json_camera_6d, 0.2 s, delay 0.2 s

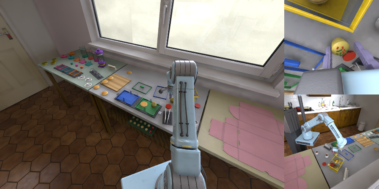R 232 28 921, 7 82 57, 47 48 -74, 53. Base. Head -18 42. Camera 1462, 0 -74 -67
{"arm": {"position": [0.232, 0.028, 0.921], "rotation": [0.880, -0.322, 0.350, 0.470, 0.478, -0.742], "gripper": 0.053}, "base": [0.000, 0.000, 0.000], "head": [-0.314, 0.732]}

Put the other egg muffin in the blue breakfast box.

{"arm": {"position": [0.232, 0.028, 0.921], "rotation": [0.880, -0.322, 0.350, 0.470, 0.478, -0.742], "gripper": 0.035}, "base": [0.000, 0.000, 0.000], "head": [-0.314, 0.732]}
